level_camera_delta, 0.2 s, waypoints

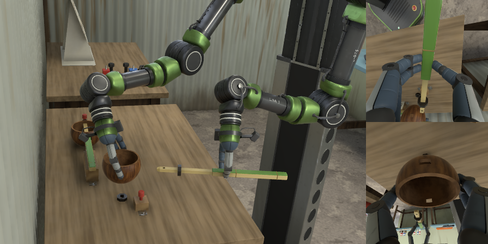R -140 670 1157, 35 94 4, -8 -1 100, 107, tips 0 -61 146, 12 63 147, -12 62 147. L 170 650 1118, 3 100 6, -1 6 -100, 15, tips 0 17 144, 12 -16 146, -12 -16 146. Base. Camera 798, 3 41 91, 100 -7 0

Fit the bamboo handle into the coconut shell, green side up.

R496497466499508501485t500528501i500475502m500477502 L473506503501498500486t500472486i500527485m500528485 B500500500
